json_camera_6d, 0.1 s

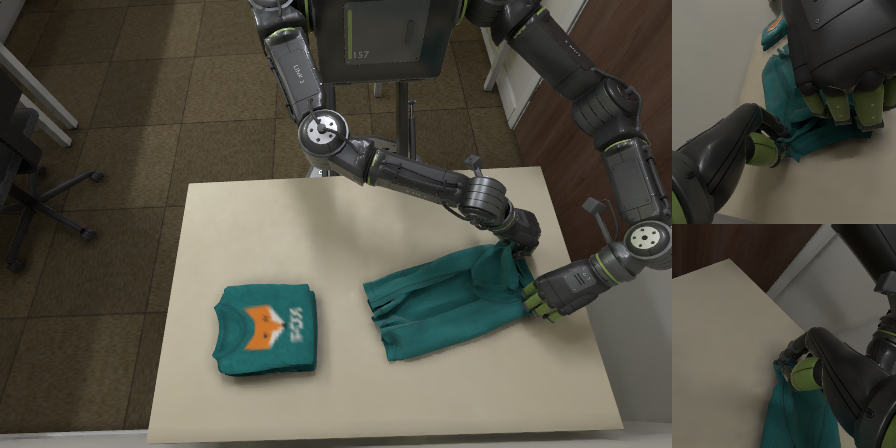R 361 36 813, 6 51 86, 100 -9 -1, 0, tips 11 52 118, 21 56 124, 4 61 127, -13 52 122, -27 53 109. L 399 146 757, -1 48 88, 94 -30 18, 0, tips 13 -47 121, 22 -58 125, 3 -59 125, -13 -54 122, -28 -55 109. Base. Camera 780, -4 -44 -90
{"right": {"position": [0.361, 0.036, 0.813], "rotation": [-0.068, -0.855, 0.515, 0.996, -0.088, -0.014], "gripper": 0.000, "thumb": [0.011, 0.052, 0.118], "index": [0.021, 0.056, 0.124], "middle": [0.004, 0.061, 0.127], "ring": [-0.013, 0.052, 0.122], "little": [-0.027, 0.053, 0.109]}, "left": {"position": [0.399, 0.146, 0.757], "rotation": [-0.346, -0.827, 0.444, 0.938, -0.297, 0.177], "gripper": 0.000, "thumb": [0.013, -0.047, 0.121], "index": [0.022, -0.058, 0.125], "middle": [0.003, -0.059, 0.125], "ring": [-0.013, -0.054, 0.122], "little": [-0.028, -0.055, 0.109]}, "base": [0.000, 0.000, 0.000]}

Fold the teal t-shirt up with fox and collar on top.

{"right": {"position": [0.358, 0.029, 0.796], "rotation": [-0.075, -0.853, 0.516, 0.995, -0.100, -0.020], "gripper": 0.000, "thumb": [0.021, 0.078, 0.101], "index": [0.020, 0.034, 0.113], "middle": [0.005, 0.044, 0.119], "ring": [-0.013, 0.053, 0.121], "little": [-0.027, 0.053, 0.109]}, "left": {"position": [0.396, 0.140, 0.741], "rotation": [-0.353, -0.820, 0.451, 0.936, -0.305, 0.179], "gripper": 0.000, "thumb": [0.021, -0.080, 0.099], "index": [0.020, -0.036, 0.115], "middle": [0.004, -0.046, 0.119], "ring": [-0.013, -0.054, 0.122], "little": [-0.028, -0.055, 0.109]}, "base": [0.000, 0.000, 0.000]}
